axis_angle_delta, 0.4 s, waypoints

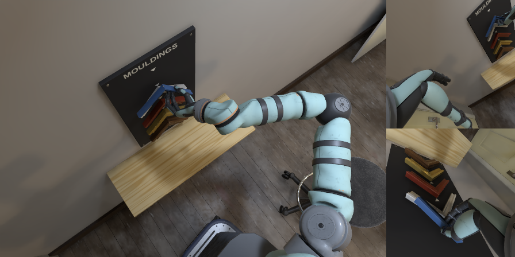R 565 -274 461, 94 -33 -10, 20 76 -62, 10, tips 13 27 104, 18 50 105, 4 51 105. L 283 193 638, 0 0 -100, -100 0 0, 81, tips 13 10 103, 18 -89 104, 3 -89 105. Base. Camera 267 -30 1235, 22 -24 -95, -75 -66 0

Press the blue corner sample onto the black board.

right position: 1.6 -0.4 3.3; rotation: -0.69 -0.35 0.63 10.3; gripper: 0.0; thumb: 0.2 1.5 -0.5; index: -0.1 -1.0 -0.4; middle: 0.0 -0.5 -0.2
left rotation: -1.00 -0.08 0.00 0.1
base: 0.0 0.0 0.0
